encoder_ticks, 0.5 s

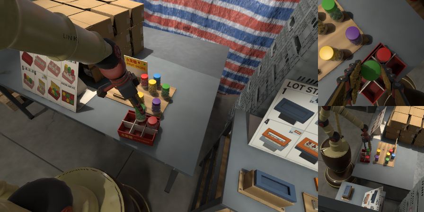R joints -15 -24 36 116 -20 41 57, 442 46 156, 26 -16 -95, -48 -88 1, 42. Torso joints 49. Base. Camera 136 -225 632, 57 33 -76, 54 -84 4
1880,1778,2454,3371,1823,2509,2699,42,49,0,0,2048

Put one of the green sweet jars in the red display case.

1887,1780,2465,3379,1823,2485,2698,33,49,0,0,2048
